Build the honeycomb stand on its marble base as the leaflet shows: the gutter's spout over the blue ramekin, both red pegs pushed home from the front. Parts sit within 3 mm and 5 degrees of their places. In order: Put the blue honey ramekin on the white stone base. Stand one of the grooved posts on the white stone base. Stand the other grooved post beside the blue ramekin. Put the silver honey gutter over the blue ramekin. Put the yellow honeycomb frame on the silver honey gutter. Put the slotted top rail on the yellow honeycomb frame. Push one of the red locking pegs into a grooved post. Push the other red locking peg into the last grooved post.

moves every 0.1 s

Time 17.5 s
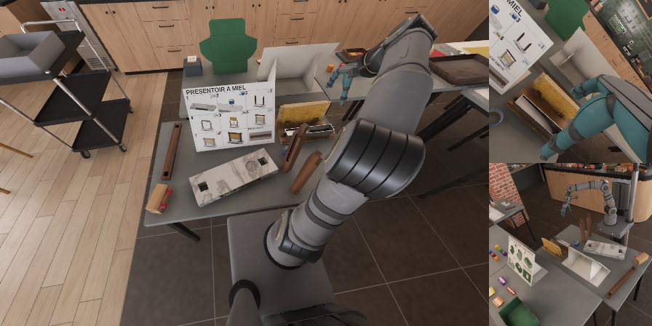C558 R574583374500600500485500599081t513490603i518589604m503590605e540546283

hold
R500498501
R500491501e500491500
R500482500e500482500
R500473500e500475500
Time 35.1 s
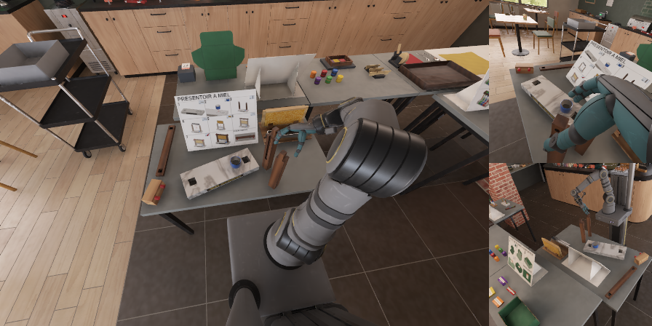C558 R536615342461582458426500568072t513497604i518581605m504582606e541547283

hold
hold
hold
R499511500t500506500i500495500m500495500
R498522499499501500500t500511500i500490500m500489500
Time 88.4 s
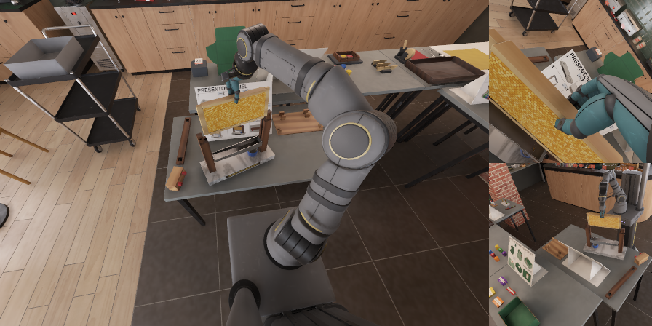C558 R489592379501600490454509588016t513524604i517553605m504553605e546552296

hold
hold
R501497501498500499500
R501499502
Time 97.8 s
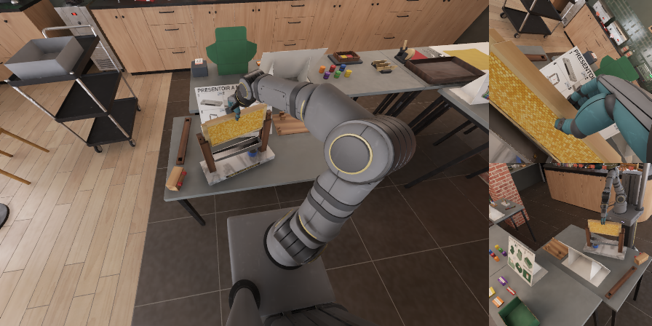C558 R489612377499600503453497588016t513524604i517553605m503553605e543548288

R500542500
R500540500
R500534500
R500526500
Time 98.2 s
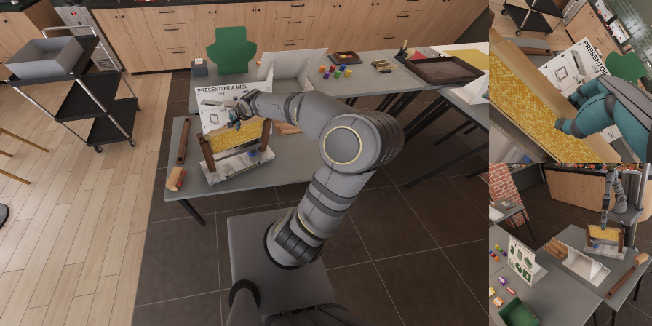C558 R489626377499600503453497588016t513524604i517553605m503553605e543550292

R500518499
R501510499
hold
hold
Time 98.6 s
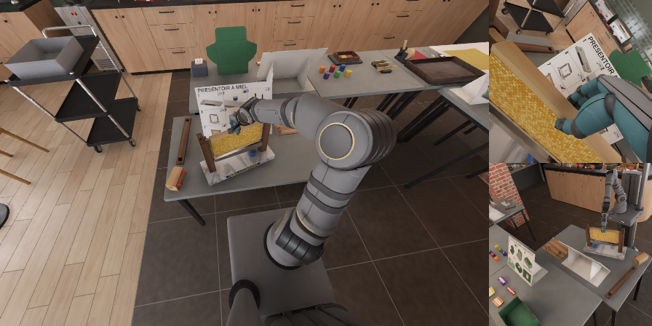C558 R489631377499600503453497588016t513524604i517553605m503553605e542550294

R501499500
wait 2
R501500500t500512497i500493498m500494498
Rt499500500i500499500m500499500
Rt500499500i500501500m500501500
Rt500499500i500502500m500502500
Rt500499500i500502500m500502500
Rt500498500i500503500m500503500
Rt500492500i500508500m500509500
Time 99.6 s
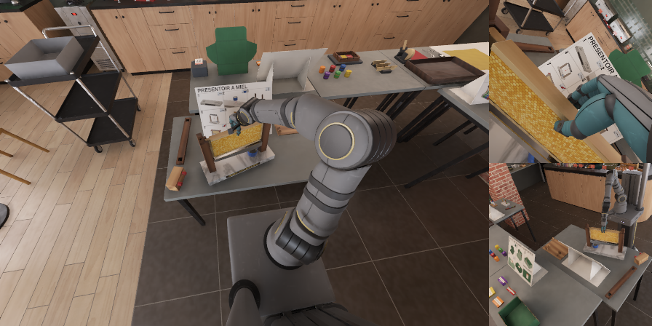C558 R489631377499600503453497588023t512521605i517557605m503557605e542550295

Rt500491500i500509500m500509500
Rt500493500i500507500
R500498501
R500491501
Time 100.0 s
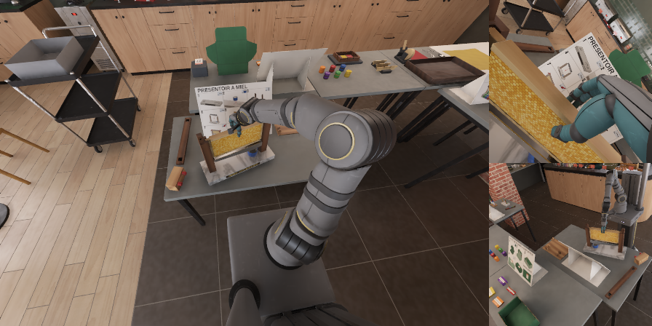C558 R489631377499600503453497588039t512513605i518565605m503565606e542550295

R500483501
R500473500
R501467500
R501468500
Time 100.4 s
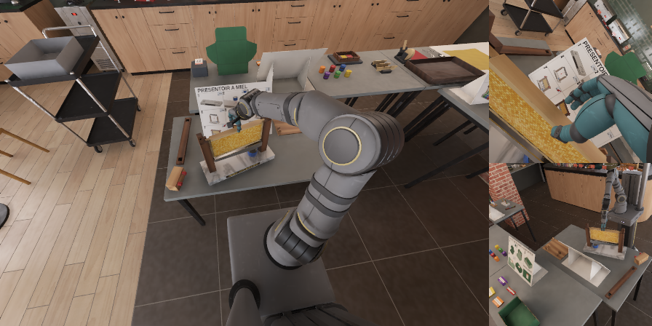C558 R489623377499600504453497588039t512513605i518565605m503565606e542549292

R501473501
R500483501
R500491501
hold
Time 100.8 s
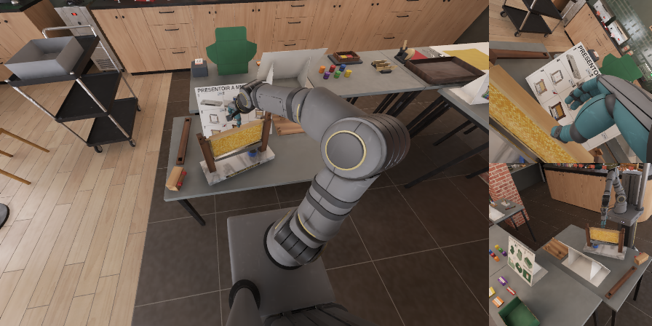C558 R489617377499600503453497588039t512513605i518565605m503565606e542548290

hold
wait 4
R500500501
hold
hold
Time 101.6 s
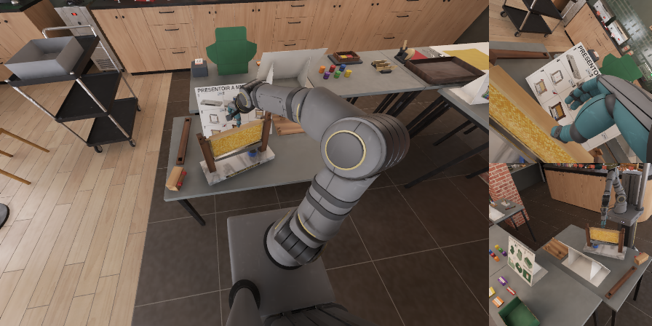C558 R489617378499600503453497588039t512513605i518565605m503565606e542549290

hold
B503501500
B511506500
R500501501 B523512500
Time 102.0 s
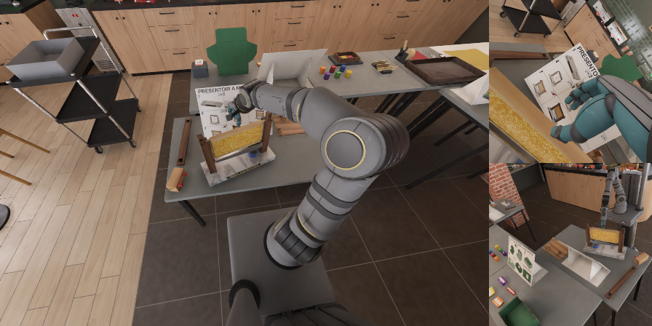C558 R488617378499600504453496588039t512513605i518565605m503565606e542549290

B536517500
B546521500
B553525500
B556527500
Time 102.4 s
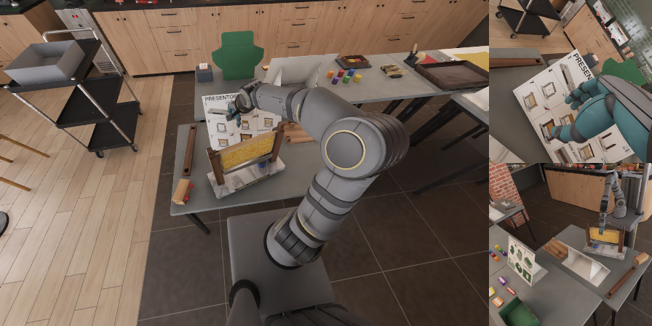C558 R489617378499600503453497588039t512513605i518565605m503565606e544549287

B557527499
B555526499
B549523500
R501499500 B541519500
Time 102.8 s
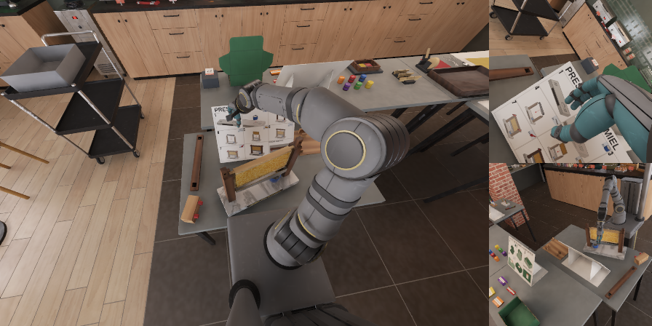C558 R489618377500600503453497588039t512513605i518565605m503565606e544548287

B531514500
B518509500
hold
hold
